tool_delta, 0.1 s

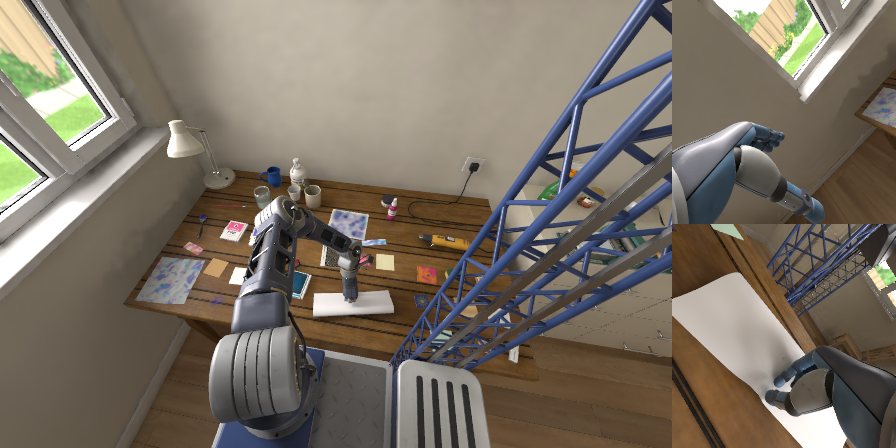R 63 951 423, 0 100 7, 3 7 -100, 1, tips 13 29 104, 13 48 105, 5 36 62, -8 34 56. L -537 368 115, 0 100 0, 99 0 -17, 81, tips 13 10 103, 18 -89 104, 3 -89 105, -11 -90 102. Camera 964, 0 77 64, 100 0 0

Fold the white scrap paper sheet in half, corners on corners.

R499500503484500500503t500499500i499505502m500500500r500500500 L500500500500500500500
